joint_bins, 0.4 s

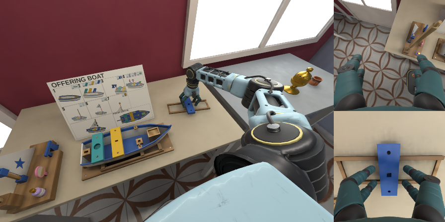R joints 51 64 -61 71 77 -78 120, 485 -484 37, 0 0 -100, -45 -89 1, 57, tips 19 -37 131, 19 37 131, -19 36 131, -19 -37 131. L joints 117 100 -85 123 -95 97 -70, 401 449 355, 44 13 -89, 3 -99 -13, 112, tips 19 66 131, 19 -66 131, -19 -66 131, -19 66 131. Torso joints 770. Base. Camera 115 -46 617, 52 -38 -76, -59 -81 0

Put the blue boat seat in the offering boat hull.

126 126 128 124 128 130 128 131 128 128 128 128 128 128 128 128 128 128 128 128 128 128 128 128 128 128 128 255 128 128 128 128 128 128 128 128 128 128 128 128 128 128 128 128
